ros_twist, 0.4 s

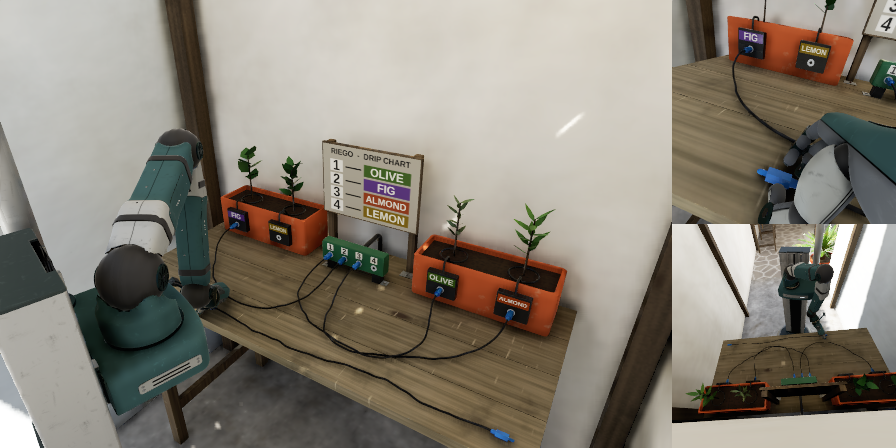R 323 342 6, -11 51 -85, 97 24 2, 15, tips 17 26 106, 17 68 108, 6 44 75. Base. Camera -103 -739 847, 58 67 -46, 75 -66 -1

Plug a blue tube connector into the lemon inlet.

twist: {linear: {x: -0.001, y: 0.002, z: -0.017}, angular: {x: 0.00, y: 0.00, z: 0.01}}
gripper: {position: 0.016}
thumb: {thumb_x: 0.000, thumb_y: 0.000, thumb_z: 0.000}
index: {index_x: 0.000, index_y: 0.000, index_z: 0.000}
middle: {middle_x: 0.000, middle_y: 0.000, middle_z: 0.000}
cmd_vel: {linear: {x: 0.000, y: 0.000}, angular: {z: 0.000}}
